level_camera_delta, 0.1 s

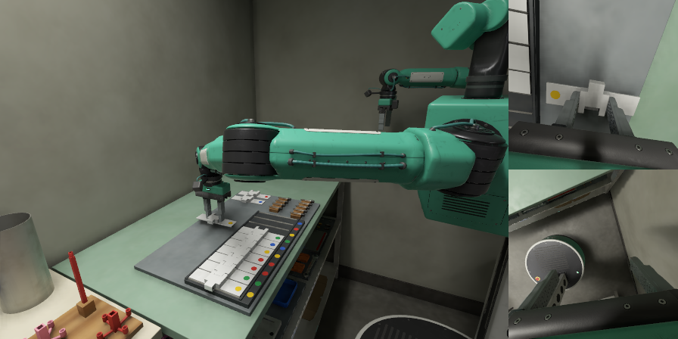R 590 198 1212, 0 100 0, 61 0 79, 110. L -147 414 796, 0 100 1, -88 -1 47, 41. Base. Camera 465, -1 30 95, 100 4 0

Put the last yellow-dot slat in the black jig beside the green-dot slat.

R501500500 L539485488499500500490 B500500500
